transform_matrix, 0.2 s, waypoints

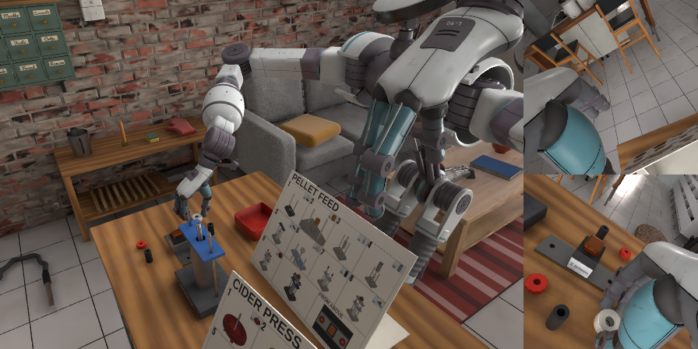R 704 -231 47, 0 0 -100, 100 6 0, 26, tips 22 31 153, 34 78 155, 9 79 154. L 679 524 576, 0 0 -100, -98 -19 0, 119, tips 21 14 152, 30 -130 154, 6 -130 154. Base. Camera 989 773 793, -40 -76 -51, -87 48 -3
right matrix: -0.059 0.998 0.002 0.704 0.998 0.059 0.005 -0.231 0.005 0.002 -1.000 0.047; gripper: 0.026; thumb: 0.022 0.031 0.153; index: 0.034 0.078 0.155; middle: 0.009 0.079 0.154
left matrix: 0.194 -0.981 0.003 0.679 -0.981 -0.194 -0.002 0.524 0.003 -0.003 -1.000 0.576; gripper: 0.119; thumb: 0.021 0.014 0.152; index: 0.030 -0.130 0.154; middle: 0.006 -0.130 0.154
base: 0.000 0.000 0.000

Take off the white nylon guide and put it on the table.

right matrix: -0.060 0.998 0.004 0.704 0.998 0.060 0.004 -0.231 0.003 0.005 -1.000 0.034; gripper: 0.012; thumb: 0.023 0.045 0.150; index: 0.033 0.071 0.153; middle: 0.009 0.073 0.152
